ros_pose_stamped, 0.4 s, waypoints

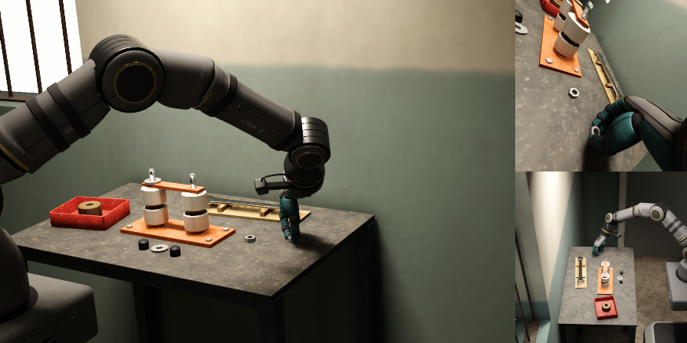R 543 -215 812, 0 0 -100, 77 64 0, 13, tips 13 27 104, 20 52 105, 5 53 105. Base. Camera -609 -860 1319, 82 50 -28, 51 -86 -6
pose: {position: {x: 0.5432, y: -0.2154, z: 0.8123}, orientation: {x: 0.427, y: 0.904, z: -0.001, w: 0.002}}
gripper: {position: 0.0127}
thumb: {thumb_x: 0.0130, thumb_y: 0.0272, thumb_z: 0.1037}
index: {index_x: 0.0201, index_y: 0.0525, index_z: 0.1054}
middle: {middle_x: 0.0051, middle_y: 0.0525, middle_z: 0.1047}
base: {forward: 0.0000, left: 0.0000, turn_left: 0.000}

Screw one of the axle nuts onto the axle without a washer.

pose: {position: {x: 0.5415, y: -0.2093, z: 0.8232}, orientation: {x: 0.395, y: 0.919, z: 0.000, w: 0.002}}
gripper: {position: 0.0000}
thumb: {thumb_x: 0.0136, thumb_y: 0.0317, thumb_z: 0.1023}
index: {index_x: 0.0193, index_y: 0.0483, index_z: 0.1044}
middle: {middle_x: 0.0051, middle_y: 0.0490, middle_z: 0.1037}
base: {forward: -0.0001, left: 0.0000, turn_left: 0.000}
